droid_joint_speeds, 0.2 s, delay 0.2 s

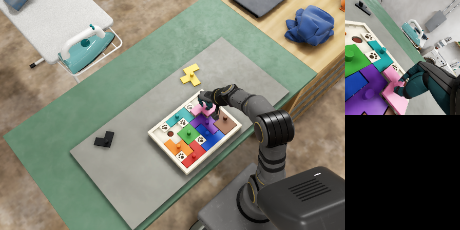R joints 31 14 5 124 61 19 -86, 458 -126 74, -1 -1 -100, 100 9 -1, 5, tips 13 27 104, 13 50 105, 5 38 53. Torso joints 564. Base. Camera 4 401 1323, 36 -29 -89, -67 -75 -3

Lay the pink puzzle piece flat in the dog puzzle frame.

[0.06, 0.08, 0.07, 0.02, 0.21, -0.05, -0.24, 1.00, 0.000, 0.000, 0.000, 0.000, 0.000, 0.000, 0.000, 0.000, 0.000, 0.000, 0.000, 0.000, 0.00]
